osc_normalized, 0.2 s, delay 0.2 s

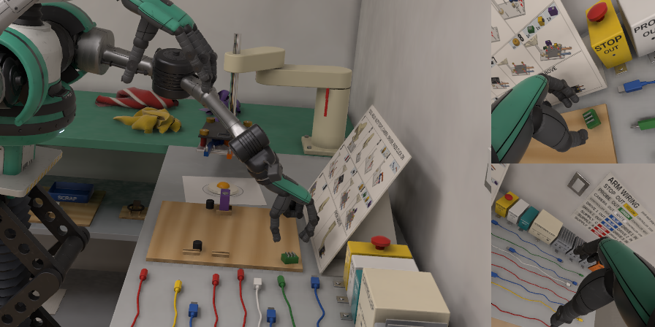R 393 -473 455, 0 0 -100, 100 0 0, 96, tips 15 -12 123, 21 106 124, 4 106 125, -13 107 122, -28 104 102. L 605 -80 66, -1 1 -100, -92 -38 1, 45, tips 15 -17 125, 24 -77 126, 7 -77 125, -10 -40 66, -22 -39 59. Base. Camera 566 -1638 713, -4 95 -31, 99 7 8

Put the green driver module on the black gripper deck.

[0.000, 0.000, 0.000, 0.000, 0.000, 0.000, -1.00, 0.000, 0.000, 0.000, 0.000, 0.000, 0.000, 0.000, 0.000, 0.000, 0.000, 0.000, 0.000, 0.000, 0.000, 0.000, 0.000, 0.000, 0.000, -0.008, 0.003, -0.003, 0.06, 0.000, 0.000, 0.000, 0.000, 0.000, 0.000, 0.000, 0.000, 0.000, 0.000, 0.000, 0.000, 0.000, 0.000, 0.000, 0.000, 0.000, 0.000]
